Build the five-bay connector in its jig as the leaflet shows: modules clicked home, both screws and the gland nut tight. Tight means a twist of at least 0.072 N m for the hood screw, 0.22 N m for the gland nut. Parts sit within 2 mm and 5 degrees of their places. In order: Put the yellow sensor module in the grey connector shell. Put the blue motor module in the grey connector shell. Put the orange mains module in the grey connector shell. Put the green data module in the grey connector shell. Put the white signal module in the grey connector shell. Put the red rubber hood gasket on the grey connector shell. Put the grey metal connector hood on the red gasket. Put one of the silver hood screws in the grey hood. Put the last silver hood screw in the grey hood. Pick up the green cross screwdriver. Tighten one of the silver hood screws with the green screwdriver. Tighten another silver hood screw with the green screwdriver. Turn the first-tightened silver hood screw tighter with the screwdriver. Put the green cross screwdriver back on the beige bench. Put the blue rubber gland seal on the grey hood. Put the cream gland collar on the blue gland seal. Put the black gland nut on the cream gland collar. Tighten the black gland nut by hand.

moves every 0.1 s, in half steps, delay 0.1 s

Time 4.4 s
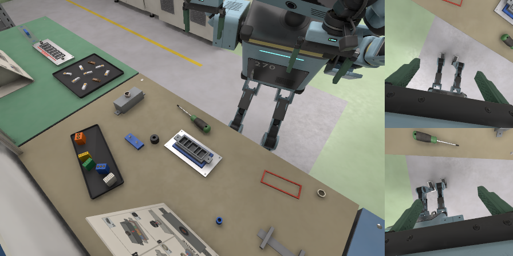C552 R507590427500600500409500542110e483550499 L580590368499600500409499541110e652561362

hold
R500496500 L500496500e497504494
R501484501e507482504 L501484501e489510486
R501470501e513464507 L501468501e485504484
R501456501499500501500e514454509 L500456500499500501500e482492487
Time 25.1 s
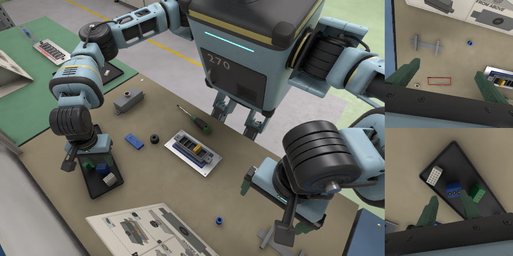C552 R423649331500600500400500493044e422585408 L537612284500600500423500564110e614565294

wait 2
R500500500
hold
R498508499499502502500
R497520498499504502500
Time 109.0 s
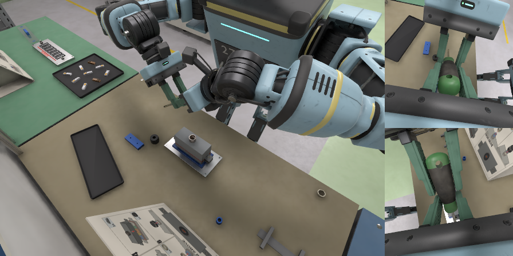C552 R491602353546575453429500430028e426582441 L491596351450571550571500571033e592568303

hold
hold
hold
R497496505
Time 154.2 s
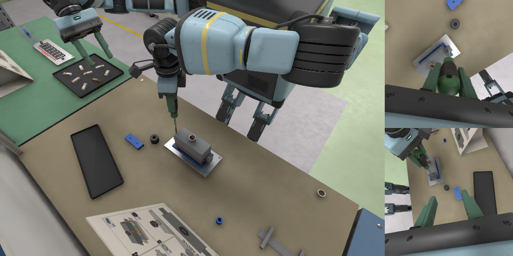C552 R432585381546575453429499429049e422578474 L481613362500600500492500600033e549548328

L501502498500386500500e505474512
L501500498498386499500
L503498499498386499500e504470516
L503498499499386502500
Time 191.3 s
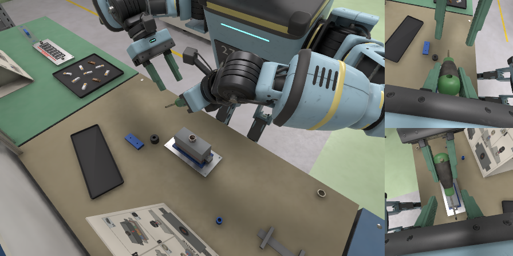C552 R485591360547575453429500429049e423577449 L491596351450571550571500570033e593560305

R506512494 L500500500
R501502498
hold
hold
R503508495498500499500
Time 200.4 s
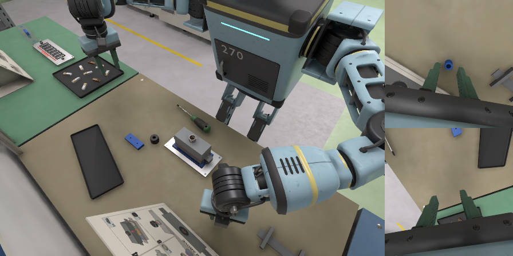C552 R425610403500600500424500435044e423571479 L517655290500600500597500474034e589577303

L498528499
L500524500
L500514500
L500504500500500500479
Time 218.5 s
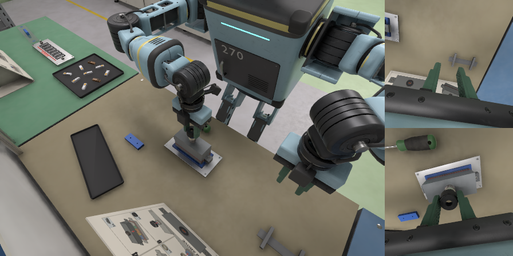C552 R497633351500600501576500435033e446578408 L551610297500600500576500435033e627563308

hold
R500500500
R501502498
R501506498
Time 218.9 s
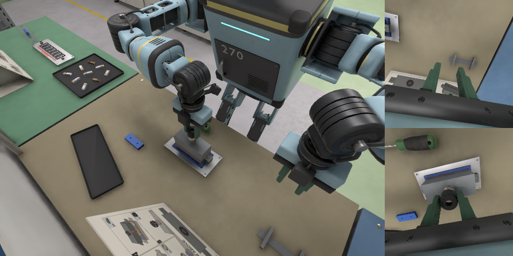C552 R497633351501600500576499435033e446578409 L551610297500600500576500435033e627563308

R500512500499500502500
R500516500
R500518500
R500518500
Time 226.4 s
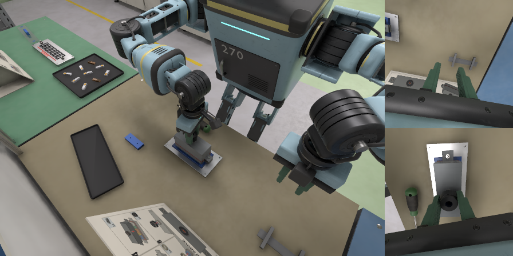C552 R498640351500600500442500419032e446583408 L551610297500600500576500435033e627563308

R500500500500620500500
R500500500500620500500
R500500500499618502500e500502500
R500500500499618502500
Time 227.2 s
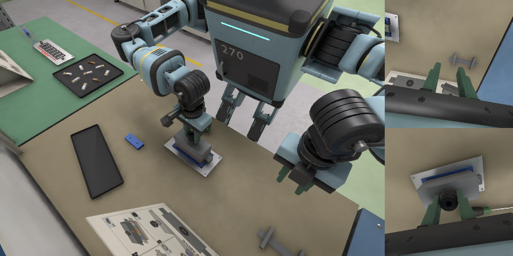C552 R498640351501600500433501574032e446587409 L551610297500600500576500435033e627563308

R502500501500618500500
R502500501500616500510e503506499
R500500500500580500500
R500500500500532500500
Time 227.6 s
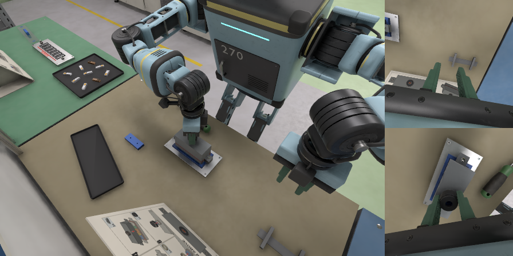C552 R498640351501600500515500599036e446589409 L551610297500600500576500435033e627564308

hold
R500500500500496500500
R500500500500460500500
R500500500500412500500
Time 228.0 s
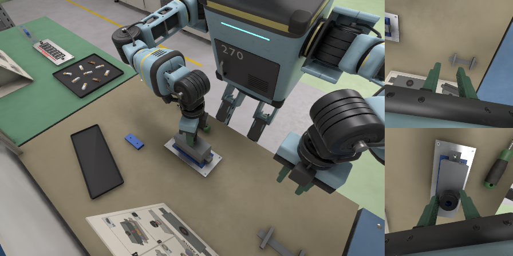C552 R498640351501600500528500596042e446589409 L551610297500600500576500435033e627563308

R500500500502390501500e499488497
R500500500502386501500
R500500500502384501500
R500500500500382500500e500488500
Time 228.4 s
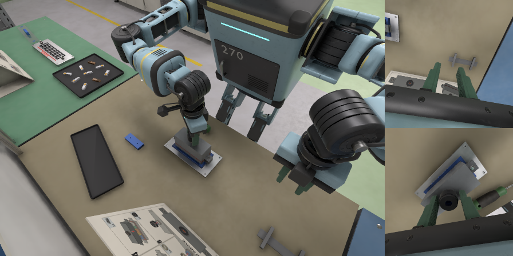C552 R498640351500600500456500590042e446587409 L551610297500600500576500435033e627564308

R500500500500382500500
R500498500502382501500
R500500500503382499500
R498500499503382499500e500490500
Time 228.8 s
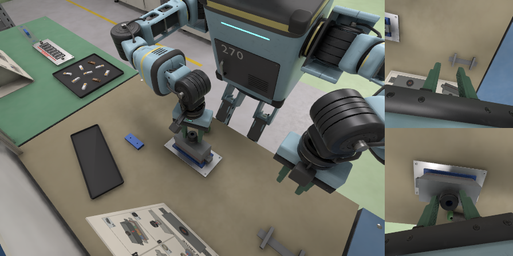C552 R498640351500600500403500522042e446585409 L551610297500600500576500435033e627563308

R498500499502384501500
R500500500500386500500
R502502501500386500500
R500500500500382500500e498490499
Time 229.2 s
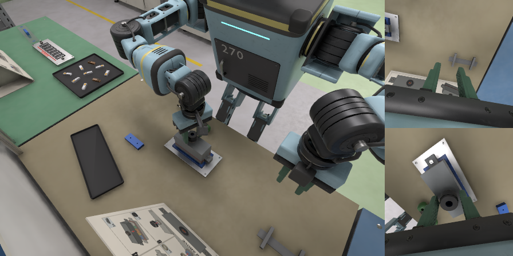C552 R498640351500600500420500439042e446584408 L551610297500600500576500435033e627563308

R500498500502380501500
R500500500502382501500
R500500500502384501500
R500500500500386500500e500492500
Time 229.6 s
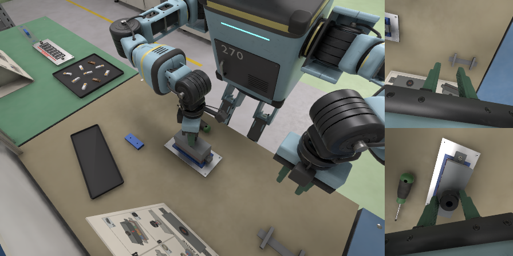C552 R498640351499600500497500400042e446583408 L551610297500600500576500435033e627564308

R500500500501386498500
R500500500503386499500
R500500500502388501500
R500500500500388500500e500492500
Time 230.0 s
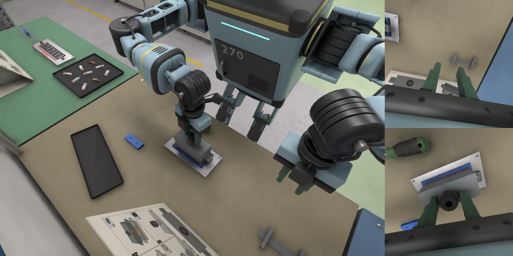C552 R498640351500600500574500433042e446582408 L551610297500600500576500435033e627563308

R500500500500404500500
R500500500500448500500
hold
hold
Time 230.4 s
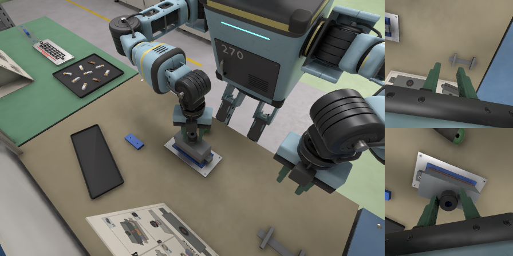C552 R498640351500600500600500491042e446581408 L551610297500600500576500435033e627563308

R498500499500548500460
R500500500500594500460
R500500500498612499467e500500500
R502500501498612499500
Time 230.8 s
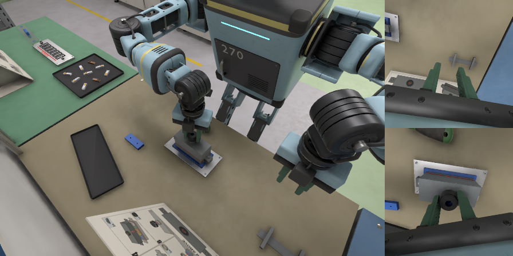C552 R498640351500600500591500458032e446582408 L551610297500600500576500435033e627563308

R502500501500614500500
R502500501500614500500
R502500501497614501500e500502500
R500500500497616501500
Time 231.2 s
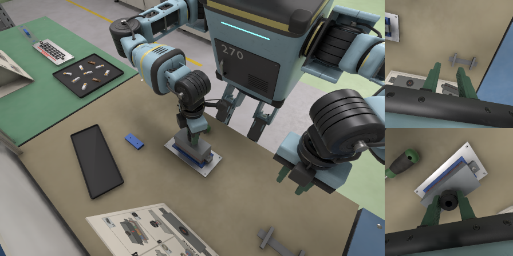C552 R497640351500600500528500404032e446583408 L551610297500600500576500435033e627563308

R500500500498618499500
R501500498498618499500e500504500
R501500498500618500500
R501500498499616502500
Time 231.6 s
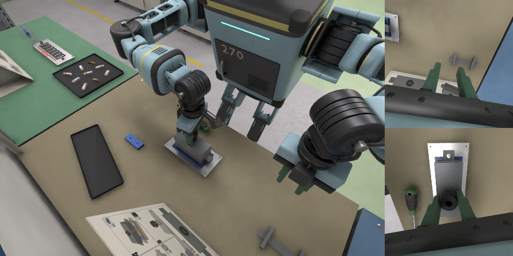C552 R498640351500600500444500417032e446583409 L551610297500600500576500435033e627563308

R500500500497616501500e500504500
R500500500497616501500
R501500498499618502500
R501500498499620502500e500504500
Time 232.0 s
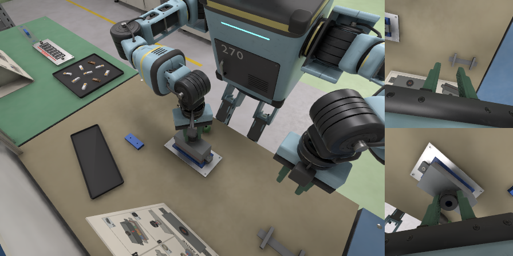C552 R498640351500600501401500490032e446585409 L551610297500600500576500435033e627563308

R500502500499618502500
R500502500499618502500
R500502500499618502500e500506500
R498502499499616502500
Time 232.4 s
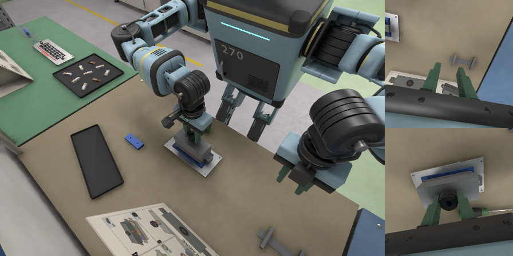C552 R498640351501600500430500571032e446587409 L551610297500600500576500435033e627563308

R500502500499614502500
R500500500499616502500e503506499
R500500500500592500510
R500500500500544500500
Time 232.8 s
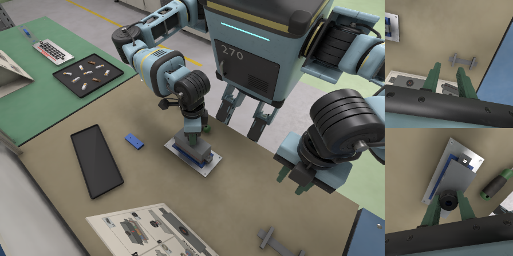C552 R498640351501600500510500600032e446588409 L551610297500600500576500435033e627564308

hold
hold
R500500500500474500500
R500500500500426500500
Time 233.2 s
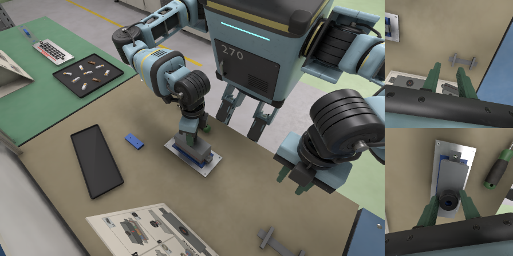C552 R498640351501600500529500596042e446589409 L551610297500600500576500435033e627563308

R500500500502394501500e499488497
R500500500502386501500
R500500500502386501500
R500500500501384498500e500488500
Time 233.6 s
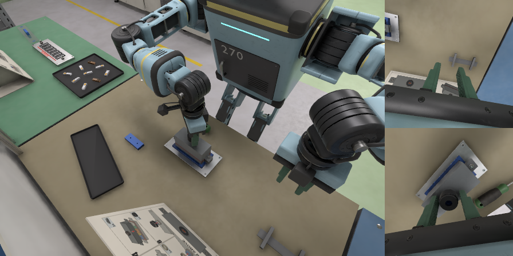C552 R498640351500600500462500592042e446587409 L551610297500600500576500435033e627564308

R500500500501382498500
R498500499502382501500
R499502502502382501500
R500498500500382500500e498490499
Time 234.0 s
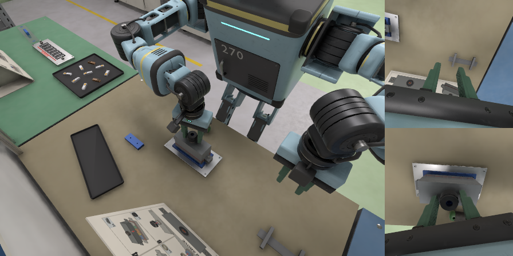C552 R498640351500600500404500529042e446586409 L551610297500600500576500435033e627563308

R500498500500382500500
R500500500502384501500
R500500500502384501500e501492498
R500500500502384501500
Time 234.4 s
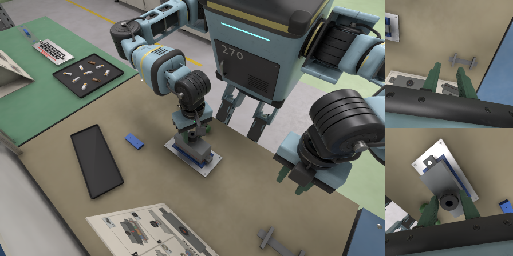C552 R498640351500600500417500445042e446584408 L551610297500600500576500435033e627564308

R500500500500384500500
R500500500500382500500e500492500
R500500500502382501500
R500500500502384501500
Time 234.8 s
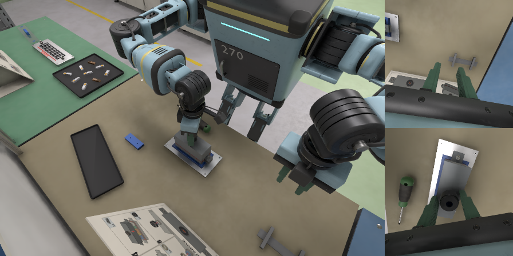C552 R498640351500600500490500401042e446583408 L551610297500600500576500435033e627564308

R500502500503386499500
R500500500501388498500e500492500
R500500500500388500500
R500500500500386500500
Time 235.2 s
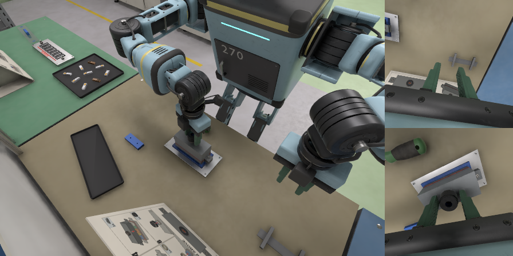C552 R498640351500600500569500428042e446582408 L551610297500600500576500435033e627563308

R500500500502394501500
R500498500500434500500
R500500500
hold
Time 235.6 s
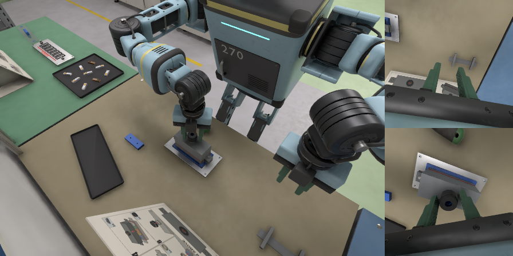C552 R498640351500600499600500490042e446581409 L551610297500600500576500435033e627563308

hold
R500500500500548500460e501494498
R500500500500594500460
R500500500500610500461
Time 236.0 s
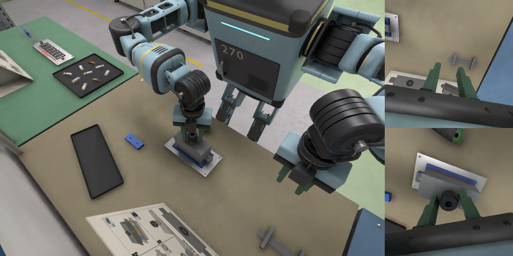C552 R498640351500600499597500477039e446581409 L551610297500600500576500435033e627563308

R500500500500612500500
R500500500499614502500e501500498
R500500500497614501500
R500500500497616501500
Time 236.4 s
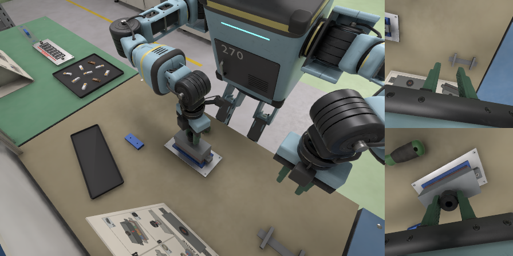C552 R498640351500600500548500412033e446582408 L551610297500600500576500435033e627563308

R500500500498616499500e500502500
R498500499498618499500
R500500500497620501500
R500500500497618501500
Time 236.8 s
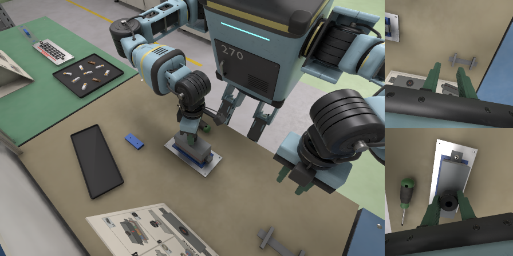C552 R498640351500600501464501407033e446583408 L551610297500600500576500435033e627564308

R498500499499614502500e500502500
R498500499500614500500
R500500500499618502500
R500500500499620502500e502504501
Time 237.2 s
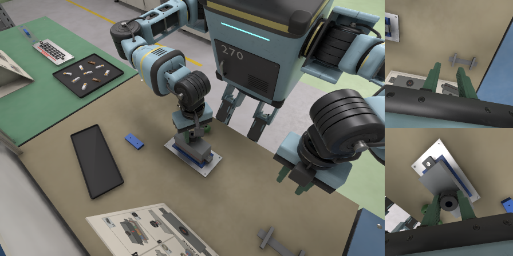C552 R498640351501600501405501468033e446585409 L551610297500600500576500435033e627564308

R500500500499618502500
R500500500499618502500
R500500500499618502500e501504498
R500500500499618502500
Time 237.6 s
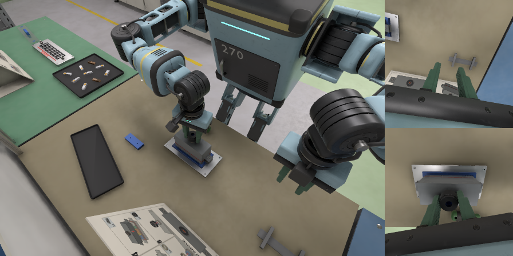C552 R498640351501600500416501554033e446587409 L551610297500600500576500435033e627563308

R500500500500616500500
R500500500500614500500e500506500
R500500500502616501500
R502500501501592503510
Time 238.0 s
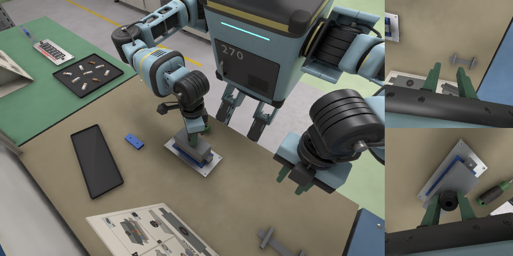C552 R498640351501600500488501599033e446588409 L551610297500600500576500435033e627563308

R502500501501544503500
hold
R500500500500502500500
R500500500500474500500
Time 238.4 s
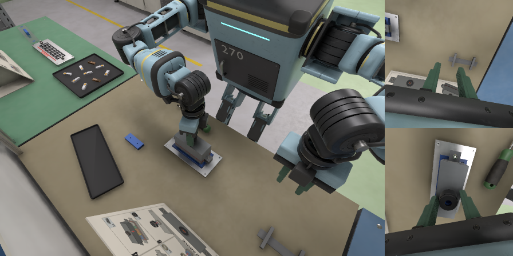C552 R498640351500600500529500596043e446589409 L551610297500600500576500435033e627564308

R498500499500426500500
R500500500500394500500e498486499
R500500500502386501500
R500500500502384501500
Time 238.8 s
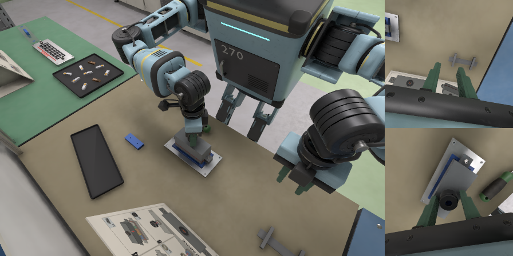C552 R498640351501600500483501599043e446588409 L551610297500600500576500435033e627564308

R500500500503382499500
R500500500503382499500e500488500
R500500500500382500500
R500500500500382500500
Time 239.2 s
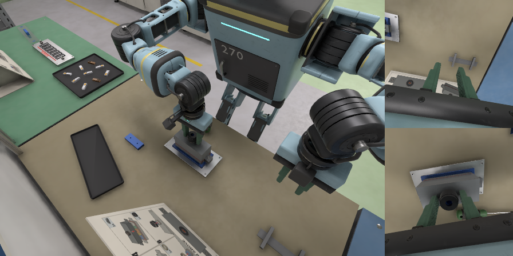C552 R498640351500600501413500550043e446586408 L551610297500600500576500435033e627563308

R499502502502382501500
R498500499502382501500e499488497
R500498500502384501500
R500498500502386501500
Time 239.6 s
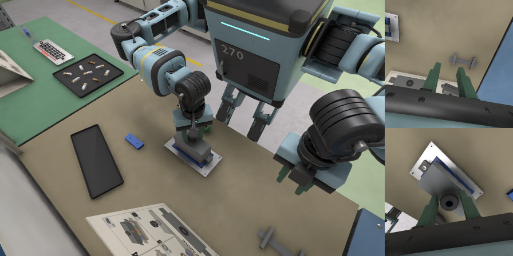C552 R498641351500600500407500464043e446584408 L551610297500600500576500435033e627564308

R500500500500384500500
R500500500501382498500e500492500
R500500500503382499500
R498500499502382501500
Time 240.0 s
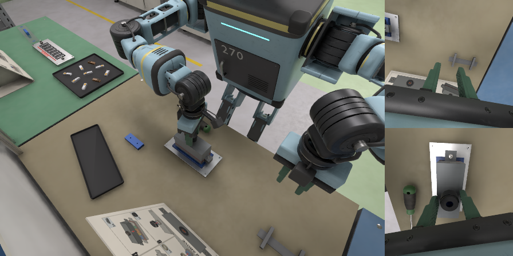C552 R498640351500600500468500405043e446583408 L551610297500600500576500435033e627564308

R500502500500384500500e500494500
R500500500500386500500
R500498500500388500500
R500502500502388501500
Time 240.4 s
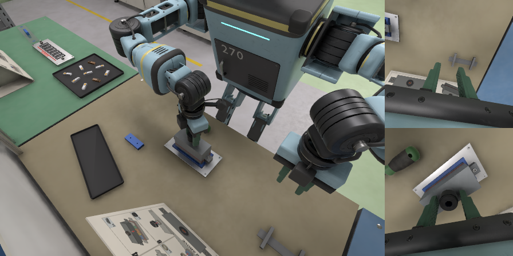C552 R498640351500600500552500415043e446582408 L551610297500600500576500435033e627563308

R500500500502388501500e500492500
R500500500502394501500
R500500500500434500500
R500500500501476498500
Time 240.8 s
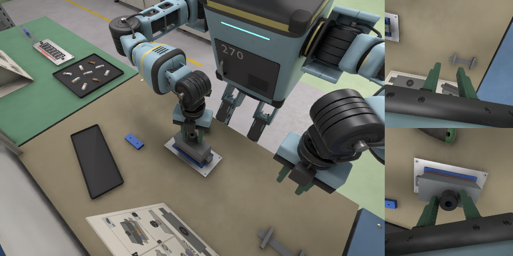C552 R498640351499600500598501481043e446581408 L551610297500600500576500435033e627563308

hold
hold
R500500500499550502460
R500500500497600501460e500500500
